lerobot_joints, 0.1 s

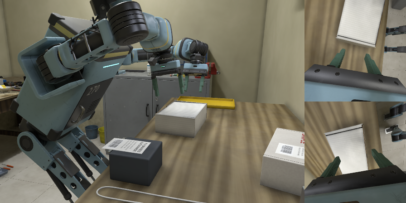R joints 148 19 -99 113 -79 82 9, 441 -31 151, 18 -3 -98, -98 12 -18, 96. L joints 126 49 -85 101 111 -79 -46, 519 169 129, -6 -42 -90, -99 13 0, 60. Torso joints 312. Base. Camera 617 -1002 353, -24 94 -24, 97 25 0
{"right_j1.pos": 147.8, "right_j2.pos": 18.6, "right_j3.pos": -99.4, "right_j4.pos": 112.6, "right_j5.pos": -79.1, "right_j6.pos": 82.1, "right_j7.pos": 8.9, "right_grip.pos": 87, "left_j1.pos": 125.7, "left_j2.pos": 48.5, "left_j3.pos": -84.6, "left_j4.pos": 100.9, "left_j5.pos": 111.0, "left_j6.pos": -78.8, "left_j7.pos": -45.6, "left_grip.pos": 55, "t1.pos": 312.4, "forward.pos": 0.0, "left.pos": 0.0, "turn_left.pos": 0.0}

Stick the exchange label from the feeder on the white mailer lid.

{"right_j1.pos": 148.8, "right_j2.pos": 21.5, "right_j3.pos": -98.6, "right_j4.pos": 114.3, "right_j5.pos": -77.9, "right_j6.pos": 83.4, "right_j7.pos": 7.7, "right_grip.pos": 87, "left_j1.pos": 125.8, "left_j2.pos": 48.7, "left_j3.pos": -84.5, "left_j4.pos": 100.6, "left_j5.pos": 111.1, "left_j6.pos": -79.2, "left_j7.pos": -45.9, "left_grip.pos": 55, "t1.pos": 312.4, "forward.pos": 0.1, "left.pos": 0.0, "turn_left.pos": 0.0}
